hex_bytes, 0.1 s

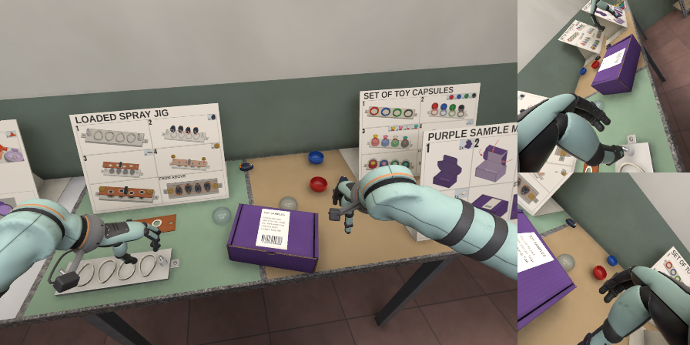R 184 454 360, 0 100 4, -2 -4 100, 63, tips 9 -8 103, 18 70 105, 3 65 105. L -251 474 270, 3 100 3, -75 4 -66, 33, tips 13 -17 105, 18 -62 105, 3 -62 105. Base. Camera 1407, -1 67 74, 100 1 0

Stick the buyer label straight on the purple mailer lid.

done
